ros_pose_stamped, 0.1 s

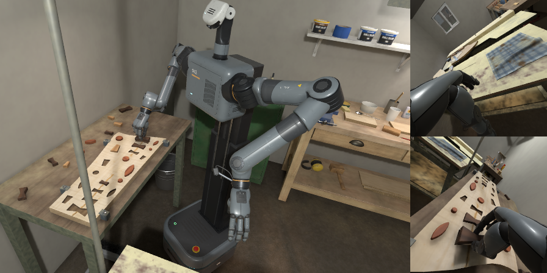R 273 -315 897, 0 0 -100, 91 42 0, 4, tips 17 33 123, 25 61 124, 6 45 63, -14 43 56. L 322 456 985, 1 0 -100, -60 -80 0, 96, tips 17 13 122, 29 -106 123, 6 -107 125, -18 -107 121. Base. Camera 832 809 1725, -57 -62 -54, -77 63 11
right_pose: {position: {x: 0.2726, y: -0.3153, z: 0.8970}, orientation: {x: -0.538, y: -0.843, z: -0.001, w: 0.000}}
right_gripper: {position: 0.0036}
right_thumb: {thumb_x: 0.0167, thumb_y: 0.0327, thumb_z: 0.1230}
right_index: {index_x: 0.0248, index_y: 0.0607, index_z: 0.1242}
right_middle: {middle_x: 0.0056, middle_y: 0.0449, middle_z: 0.0631}
right_ring: {ring_x: -0.0136, ring_y: 0.0431, ring_z: 0.0559}
left_pose: {position: {x: 0.3220, y: 0.4559, z: 0.9845}, orientation: {x: -0.949, y: 0.314, z: -0.003, w: 0.001}}
left_gripper: {position: 0.0960}
left_thumb: {thumb_x: 0.0169, thumb_y: 0.0126, thumb_z: 0.1220}
left_index: {index_x: 0.0291, index_y: -0.1060, index_z: 0.1235}
left_middle: {middle_x: 0.0056, middle_y: -0.1069, middle_z: 0.1246}
left_ring: {ring_x: -0.0180, ring_y: -0.1070, ring_z: 0.1210}
base: {forward: 0.0000, left: 0.0000, turn_left: 0.000}

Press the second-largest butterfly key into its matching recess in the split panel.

right_pose: {position: {x: 0.2727, y: -0.3152, z: 0.8919}, orientation: {x: -0.542, y: -0.841, z: -0.005, w: 0.001}}
right_gripper: {position: 0.0000}
right_thumb: {thumb_x: 0.0199, thumb_y: 0.0446, thumb_z: 0.1197}
right_index: {index_x: 0.0238, index_y: 0.0500, index_z: 0.1203}
right_middle: {middle_x: 0.0056, middle_y: 0.0450, middle_z: 0.0630}
right_ring: {ring_x: -0.0134, ring_y: 0.0426, ring_z: 0.0563}
left_pose: {position: {x: 0.3220, y: 0.4560, z: 0.9844}, orientation: {x: -0.949, y: 0.314, z: -0.003, w: 0.001}}
base: {forward: -0.0001, left: 0.0000, turn_left: 0.000}
